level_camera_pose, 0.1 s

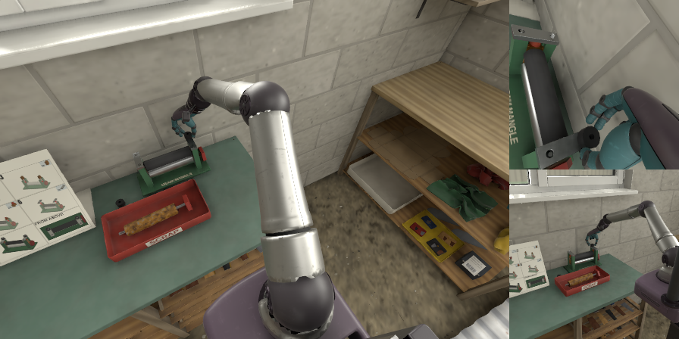R -261 644 699, 1 100 0, -95 1 31, 31, tips 13 22 124, 24 69 125, 6 69 125, -9 40 58, -22 40 52. Base. Camera 802, 0 78 63, 100 0 0
R435661425501600500405501531031t500500500i500500500m500500500r500500500l500500500 B500500500

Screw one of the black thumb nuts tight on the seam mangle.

R435661425499600500402499521031m500501500r500500502l500500503
